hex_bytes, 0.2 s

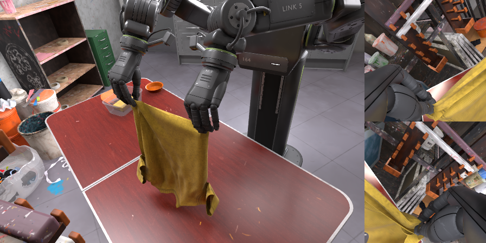R -151 291 484, 0 100 1, -59 1 -81, 0, tips 14 36 105, 19 45 106, 3 41 107, -11 38 102, -23 40 92. L 8 292 368, 0 100 0, 59 -1 81, 0, tips 11 -37 104, 18 -42 105, 2 -43 107, -10 -38 102, -23 -40 92. Base. Camera 619, -6 60 80, 99 10 0

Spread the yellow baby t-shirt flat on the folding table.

8028598A1800800800FFF8008008008008008008008008008008008008008008007FE7AC89C800800800FFF800800800800800800800800800800800800800800800800800800
